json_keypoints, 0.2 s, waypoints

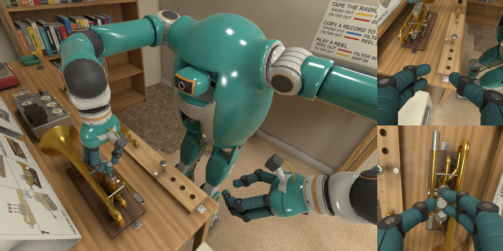R 477 35 986, 0 -1 -100, 99 15 0, 7, tips 0 -13 144, 12 11 146, -12 11 146. L 333 313 1017, 12 -76 -64, -99 -17 1, 28, tips 0 21 146, 12 -21 147, -12 -26 147. Base. Camera 599 397 1397, -58 -51 -63, -69 72 6
{"right": {"points": [477.0, 36.3, 1106.2, 463.8, 33.3, 986.2, 490.2, 37.2, 986.2], "thumb": [0.0, -12.8, 144.5], "index": [11.5, 11.0, 146.0], "middle": [-11.5, 10.8, 146.4]}, "left": {"points": [318.6, 404.4, 1093.5, 309.6, 309.3, 1017.1, 356.7, 317.2, 1016.5], "thumb": [0.0, 21.2, 145.6], "index": [11.5, -21.2, 146.6], "middle": [-11.5, -26.0, 146.9]}, "base": [0.0, 0.0, 0.000]}

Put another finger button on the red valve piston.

{"right": {"points": [480.0, 35.6, 1106.2, 470.0, 33.9, 986.2, 489.8, 36.6, 986.2], "thumb": [0.0, -4.4, 141.2], "index": [11.5, 4.6, 143.5], "middle": [-11.5, 4.3, 143.8]}, "left": {"points": [318.6, 403.9, 1094.5, 309.4, 308.7, 1018.0, 357.1, 316.8, 1017.6], "thumb": [0.0, 21.1, 145.5], "index": [11.5, -21.5, 146.6], "middle": [-11.5, -26.7, 147.9]}, "base": [-0.4, -0.2, 0.000]}
